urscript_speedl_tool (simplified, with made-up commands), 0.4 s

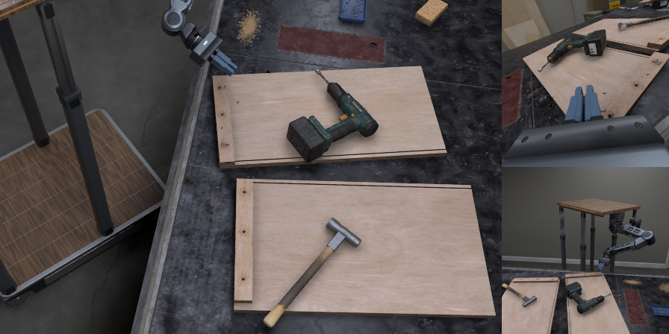R 7 1631 1416, 79 36 -49, -54 4 -84, 7. Camera 1728, 3 84 55, 100 -4 0

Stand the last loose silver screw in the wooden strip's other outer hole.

speedl(in_tool([-0.029, -0.001, -0.022, -0.34, 0.06, 0.13]), a=5)
rq_move(243)
